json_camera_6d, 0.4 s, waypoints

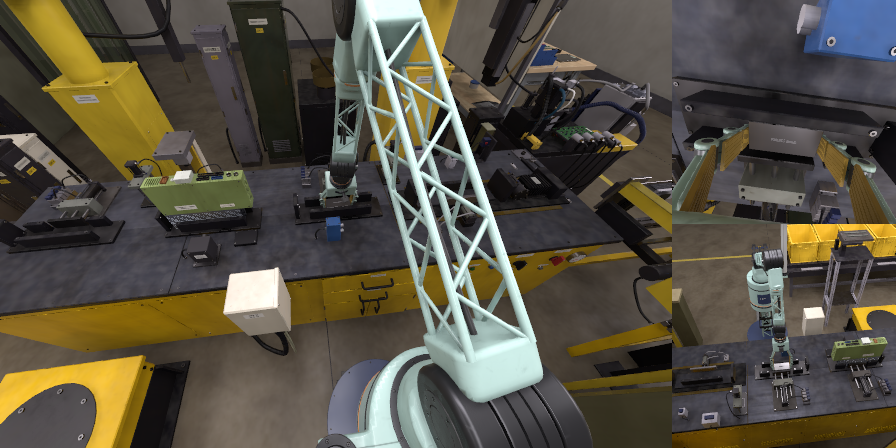R 9 -107 1150, -4 30 95, -99 10 -8, 119. Camera 898, 0 -62 -78
{"arm": {"position": [0.009, -0.107, 1.150], "rotation": [0.119, 0.950, -0.289, -0.992, 0.101, -0.076], "gripper": 0.119}}

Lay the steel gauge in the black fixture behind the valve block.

{"arm": {"position": [0.009, -0.095, 1.164], "rotation": [0.119, 0.950, -0.287, -0.992, 0.101, -0.076], "gripper": 0.110}}
